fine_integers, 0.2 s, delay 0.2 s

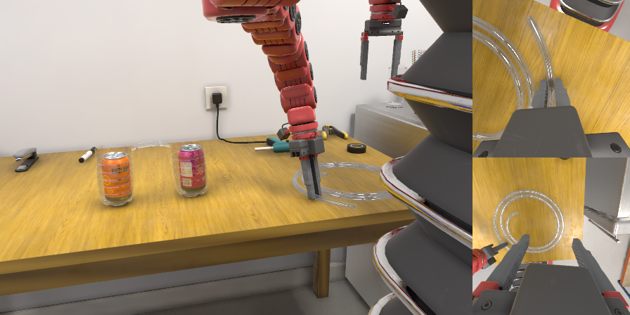R 673 -269 275, 0 0 -100, -17 -99 0, 70. L 546 -44 15, -22 -11 -97, -46 89 0, 11. Camera -276 307 391, 94 -18 -30, -20 -98 -3
67342,-26919,27518,-31278,2707,31,6978,54554,-4362,1455,6802,-28180,802,1125

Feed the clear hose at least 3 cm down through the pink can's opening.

67341,-26937,27512,-31286,2705,30,6978,54562,-4385,1982,6807,-28175,793,825
